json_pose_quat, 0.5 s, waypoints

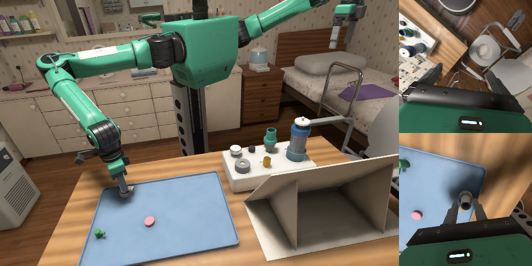R 317 -613 56, -1 0 -100, -99 13 1, 37. L 597 211 414, 0 0 -100, 0 100 0, 110. Base. Camera 927 -697 579, -69 49 -53, 62 78 -8
{"right": {"position": [0.317, -0.613, 0.056], "rotation": [0.002, 0.661, -0.750, -0.002], "gripper": 0.037}, "left": {"position": [0.597, 0.211, 0.414], "rotation": [0.001, 0.000, -1.000, -0.001], "gripper": 0.110}, "base": [0.000, 0.000, 0.000]}

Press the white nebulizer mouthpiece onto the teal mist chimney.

{"right": {"position": [0.317, -0.613, 0.055], "rotation": [0.002, 0.658, -0.753, -0.003], "gripper": 0.011}, "left": {"rotation": [0.000, 0.000, -1.000, 0.000]}}
